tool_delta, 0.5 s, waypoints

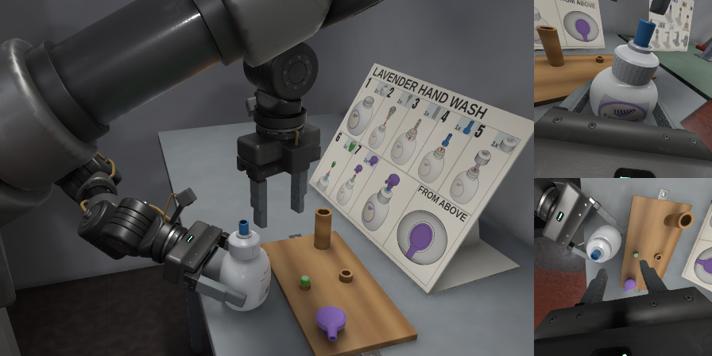R 15 347 603, 0 100 0, 79 0 61, 57. L -31 462 599, 92 26 -29, -30 0 -95, 95. Base. Camera 500, 0 44 90, 100 1 0

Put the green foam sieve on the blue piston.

R477533582500500407500 L499500501500500500487 B500500500
